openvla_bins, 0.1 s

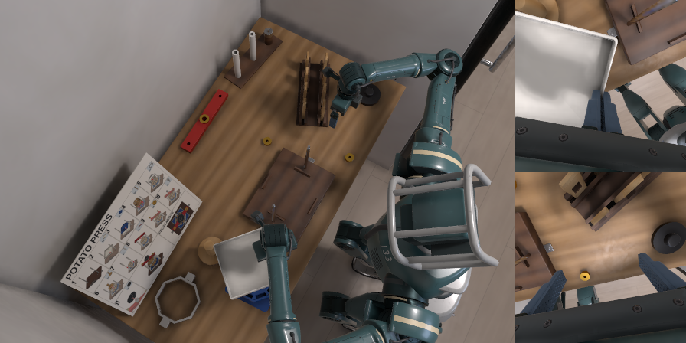R 271 -196 1602, 2 34 94, 54 -80 28, 110. L 50 228 1415, 3 34 94, 94 -33 8, 2. Base. Camera 1607, -3 -34 -94

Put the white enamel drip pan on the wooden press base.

128 128 128 128 128 128 255 137 112 120 128 133 143 0 128 128 128
